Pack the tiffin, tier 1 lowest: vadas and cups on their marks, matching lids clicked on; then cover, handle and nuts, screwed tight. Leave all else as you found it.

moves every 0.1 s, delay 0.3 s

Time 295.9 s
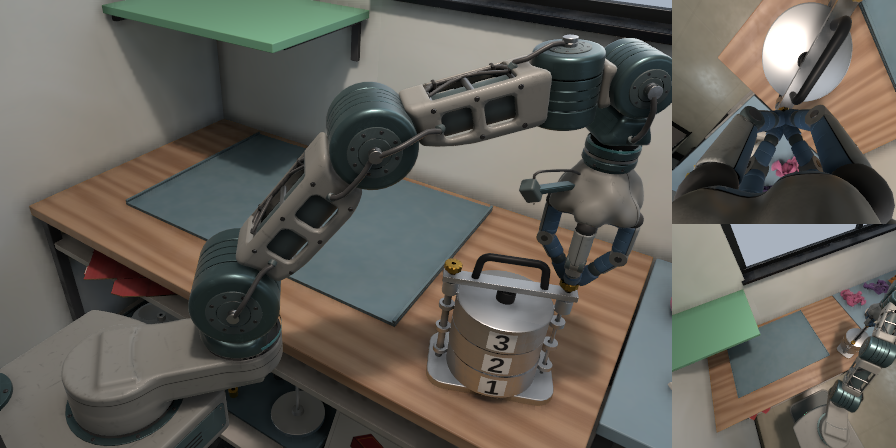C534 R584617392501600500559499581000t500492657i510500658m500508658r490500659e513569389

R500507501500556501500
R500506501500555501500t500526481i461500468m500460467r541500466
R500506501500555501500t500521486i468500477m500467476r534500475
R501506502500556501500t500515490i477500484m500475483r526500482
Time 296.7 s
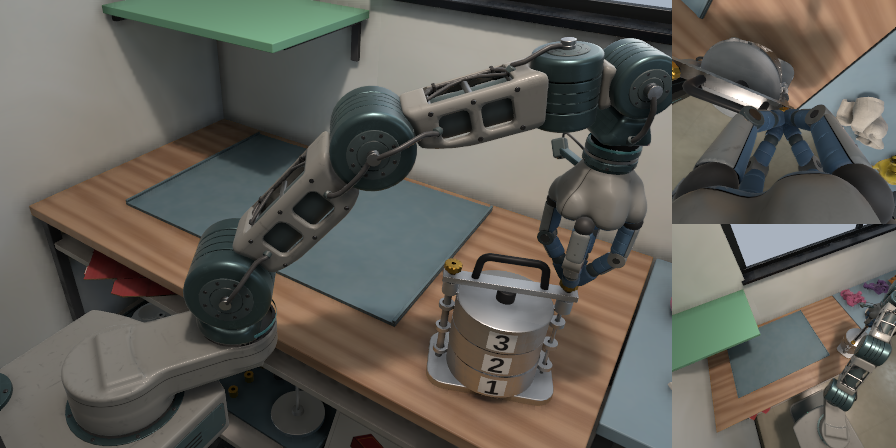C534 R583617392500600500584500445000t500492657i510500658m500508658r490500659e514571392

R501506501500556501500t500505498i492500496m500492496r510500495e502508505
R501506501500556501500t500517490i475500484m500476484r527500482e502508505
R501506501500556500500t500527482i461500470m500461469r541500468e501506505
R501506502500555500500t500530478i457500463m500457462r546500460
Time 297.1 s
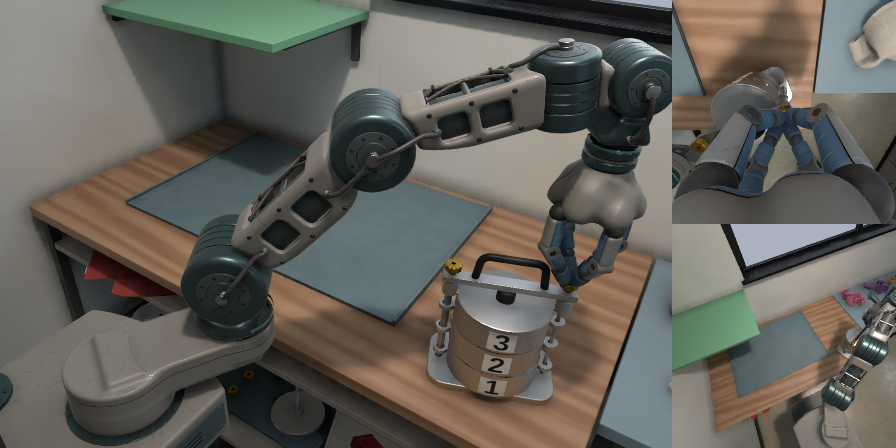C534 R583617392500600500508500400000t500490658i513500658m500508658r488500659e514572394

R502506502500555500500
R502506501500555500500t500528479i456500464m500458463
R502506501500540500500r546500461
R502506501500518500500
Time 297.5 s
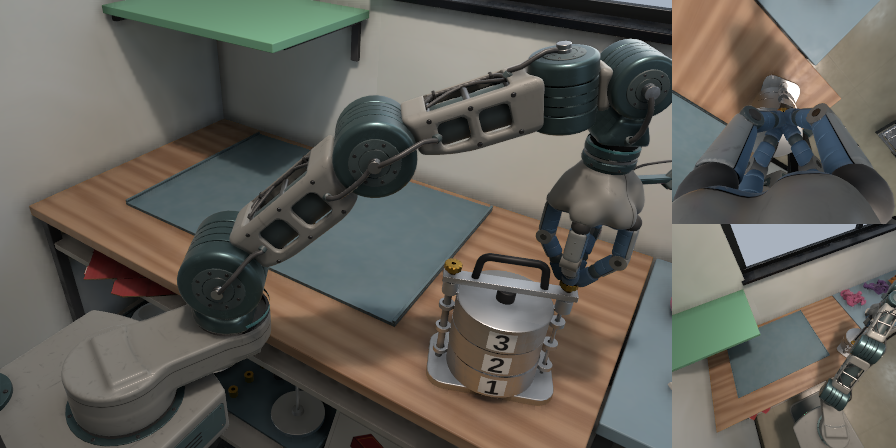C534 R583618392500600500433499426000t500493657i511500657m500506657r488500659e515575395

Rt500529479m500457462r547500460
Ri456500463
Rt500525482i460500468m500461468r543500466
R502502501t500520487i467500477m500468477r535500475
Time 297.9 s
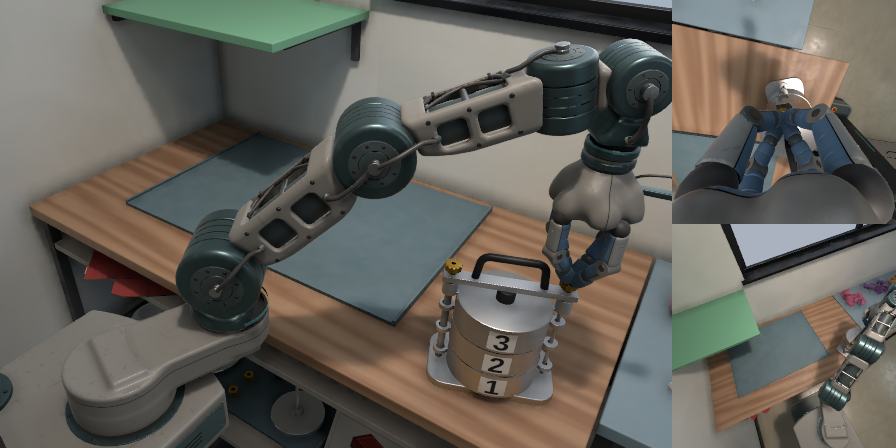C534 R583618392500600500407500463000t500493657i511500658m500506657r488500659e515576396

R502498501t500514491i475500484m500476484r527500482
R502496500500484500500t500508495i485500491m500485491r518500490
R501497500500461500500t500502499i494500497m500494497r508500496
R500499500500447500500t500502499i495500497m500496497r507500496
R500500500501444500500
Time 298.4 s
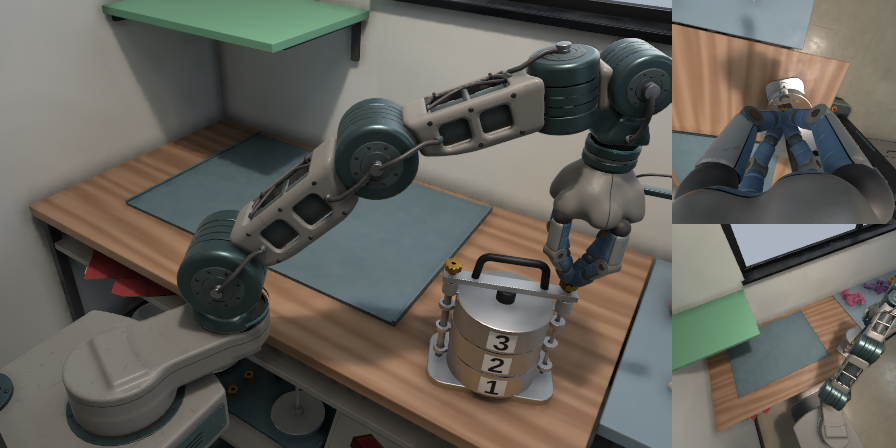C534 R584617393500600500407499463000t500492657i511500658m500507658r489500659e516576396

R500500500501444500500
R500500500500444500500
R500500500500444500500i494500497m500495497r508500496
R500500500500444500500
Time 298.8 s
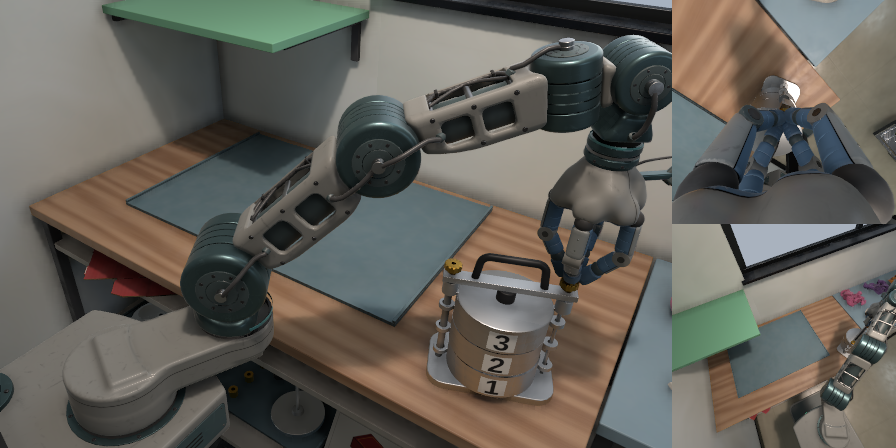C534 R584617392500600500451500413000t500491657i513500658m500508658r487500659e516574394

R500500500500444500500e500499499
R500500500500444501500t500502498
R500500501500444501500
R500500499501444500500r507500496
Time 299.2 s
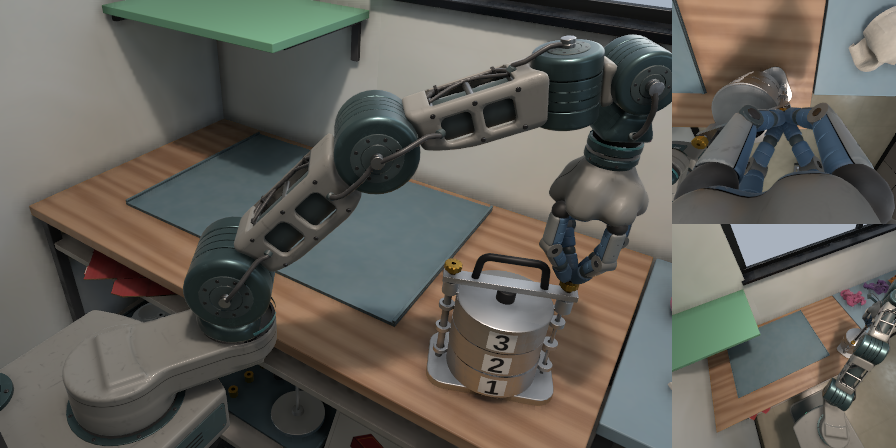C534 R584616392500600500531500405000t500491657i513500658m500509658r487500659e515572393

R500500500501444500500m500496497
R499500500500444500500
R500500500500444500500i495500497
R500500500500444500500
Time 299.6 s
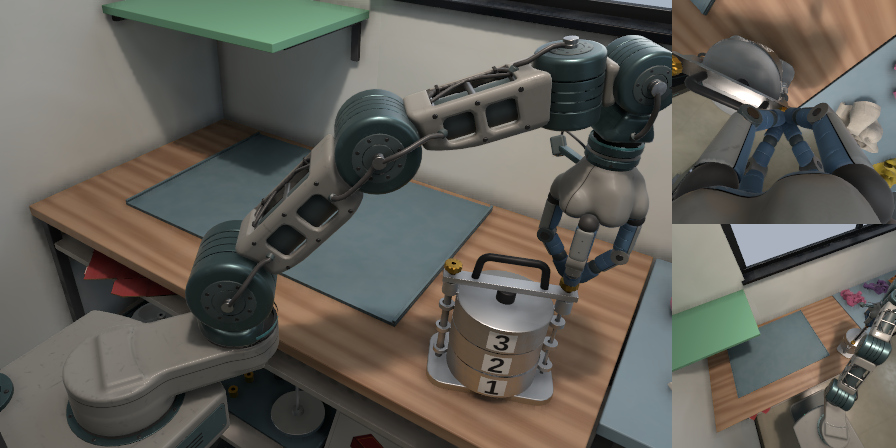C534 R584617392500600500591500459000t500490657i513500658m500508658r487500659e515572392

R500500500500444500500t500500501i499500500m500501500r502500499
R500500500500444500500
R500504500500460500500t500501500
R500508500i497500499m500499500r503500499
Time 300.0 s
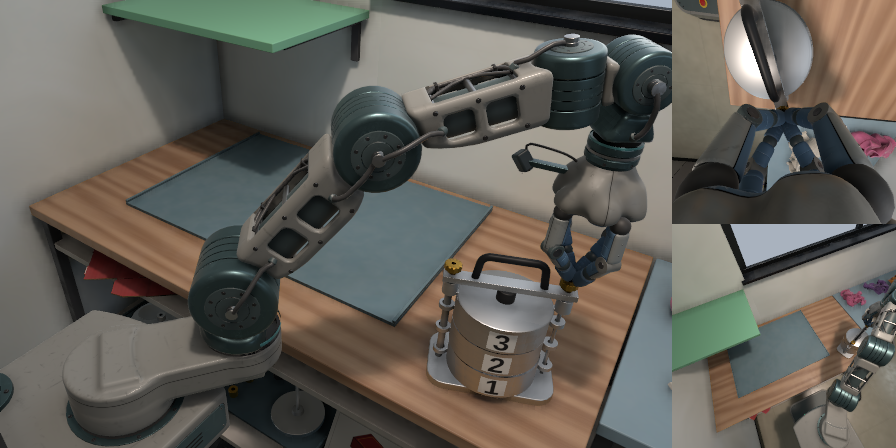C534 R584616392500600500596500529000t500491657i513500658m500509657r487500659e514570390

R499508500500512500500
R500506500500536501500t500502500i496500499m500502500r504500499
R501506501500549501500t500504497i489500493m500490493r512500492
R501506501500553500500t500515489i473500480m500473480r528500479
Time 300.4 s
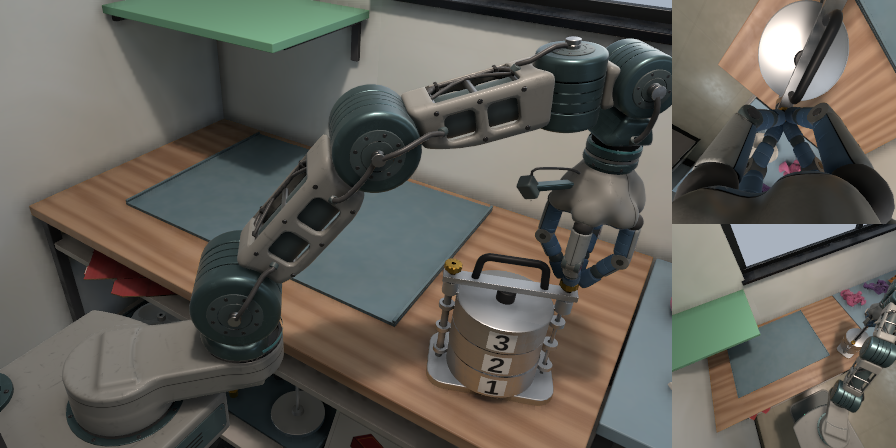C534 R584618392500600500557500582001t500491657i514500659m500511658r486500659e514569388

R501506501500554500500t500525481i460500466m500460467r541500465
R500504500500554501500t500525481i459500465m500460466r541500464
R500504500500554501500t500524483r542500465
R499504501500554500500i459500466
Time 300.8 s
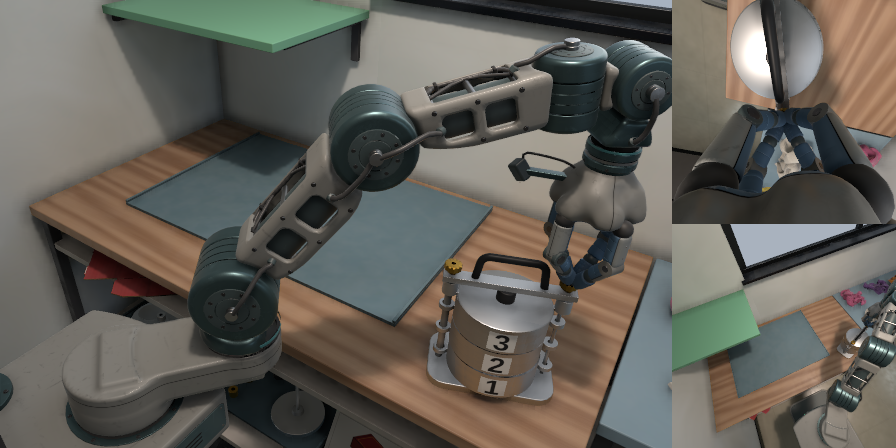C534 R584618392500600500594500535000t500493655i512500657m500510656r488500657e514570390

R499504501500554500500
R499504501500553500500
R500504502500553500500i458500466m500460467r543500465
R500504502500554500500
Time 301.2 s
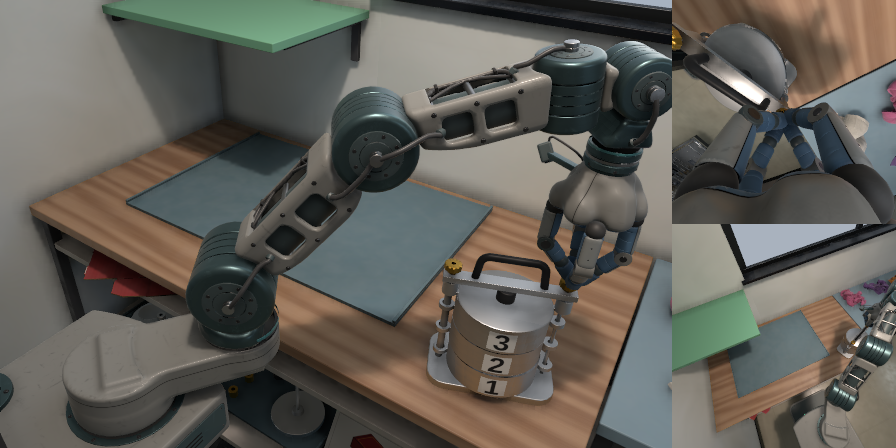C534 R584618392500600499591500459000t500495654i512500657m500510656r488500657e514571391

R500504502501554500500t500520486i463500471m500464472r539500470
R500504502501553500500t500515490i470500479m500471479r532500478
R501504503500553500500t500510494i478500486m500479486r524500485
R501504503500554500500t500504498i487500493m500487493r515500492
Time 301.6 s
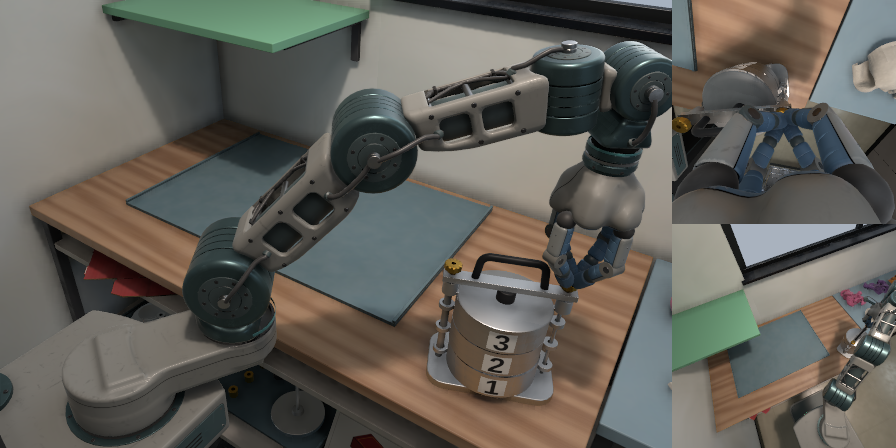C534 R584618392500600499536499407000t500495654i512500657m500509656r488500657e514572393

R502504503500554500500t500498501i497500498m500497499r505500498e501506506
R502504503500553500500e502507506
R502504502499553500500t500506496i486500492m500486492r515500491e501506504
R502504502499553500500t500517489i470500479m500470479r531500479
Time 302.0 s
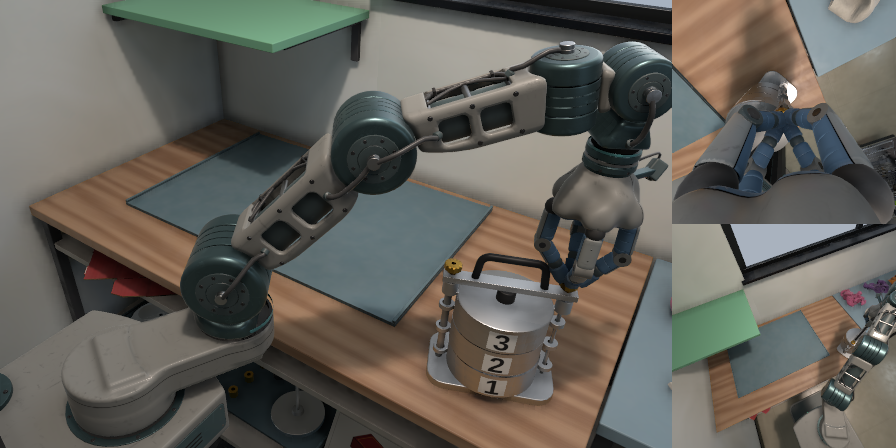C534 R583618392499600500461500408000t500493655i512500657m500509657r488500657e514573394

R502504502500539500500t500525481i459500465m500459464r542500464
R503504501500518499500t500524482m500460465r542500465
hold
Rt500523484i459500466
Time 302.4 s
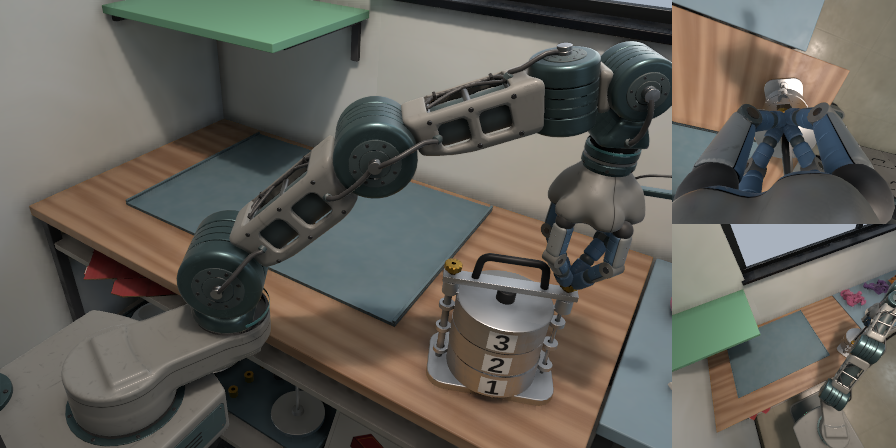C534 R583618392499600500408499461000t500493655i512500657m500510657r488500657e515576396

Rr542500465
R503500501r543500465
R503496501500500500500
R502494501500484500500t500520486i463500471m500464471r538500470
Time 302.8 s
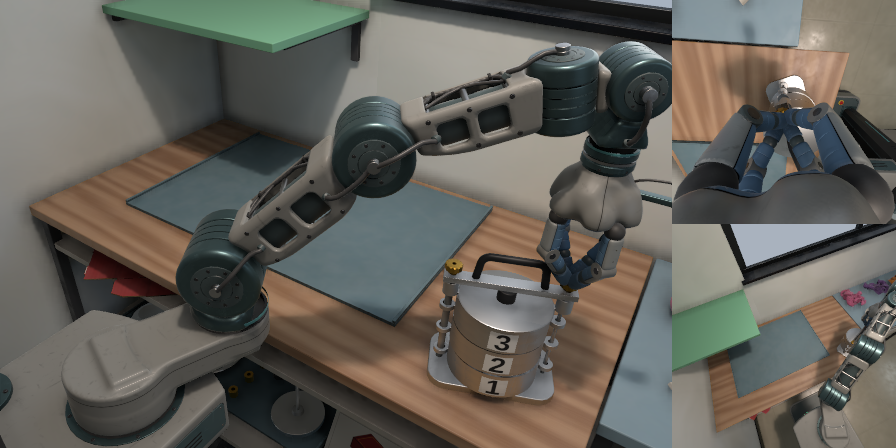C534 R583618392499600500403500475000t500495654i512500657m500509657r488500657e515576396

R501494500500463499500t500515491i470500479m500471479r531500478
R500495500500450499500t500509494i478500486m500480486r523500485
R500499500500445500500t500504498i488500493m500489493r514500492
R501501500500445500500t500498500i497500498m500498498r504500497
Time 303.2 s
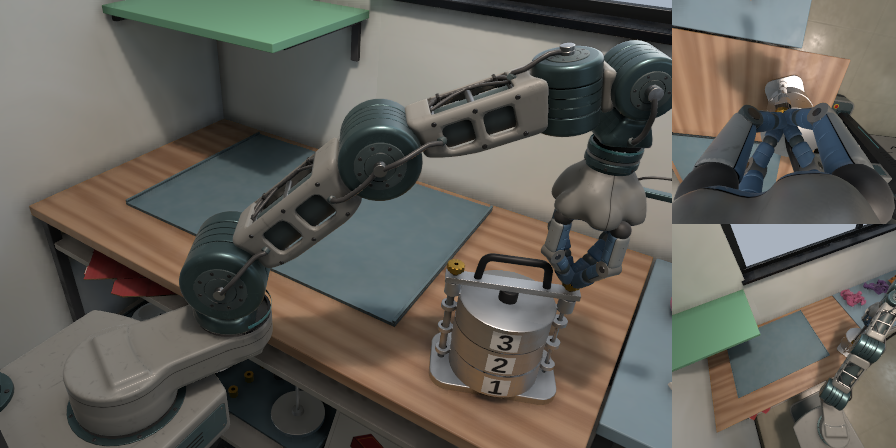C534 R584618393498600500406499466000t500494654i512500657m500509657r489500658e516576395

R500500500501445500500t500498501i498500499m500499499r504500498
R499500499501445500500i497500498
R500500500500445500500
R500499500500445500500r505500497e500499499
